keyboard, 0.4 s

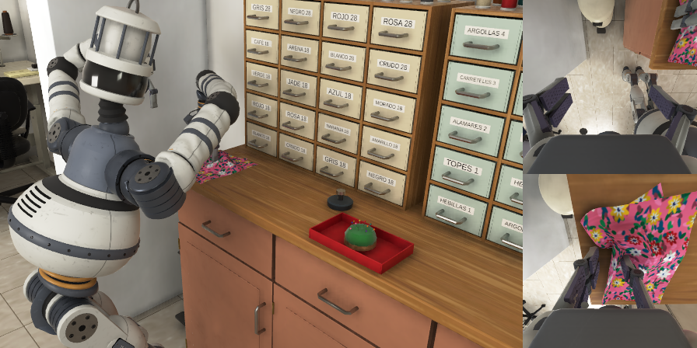R -159 576 1481, 0 100 0, 66 0 -75, 36. L -372 431 1544, 0 100 0, 68 0 -73, 120. Camera 1462, 0 40 92, 100 0 0

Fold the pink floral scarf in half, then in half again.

R> a3 r21 w4 q1
